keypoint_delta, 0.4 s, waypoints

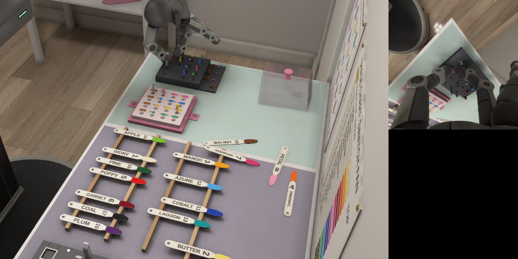R -47 686 1042, 7 100 4, 87 -8 48, 12, tips 0 -19 176, 30 124 157, 0 16 178, -30 124 157. Base. Camera 739, 2 68 73, 100 -3 0

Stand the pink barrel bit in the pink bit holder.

R500500500509500504491501494t500505500i500500501m500495500r500500501
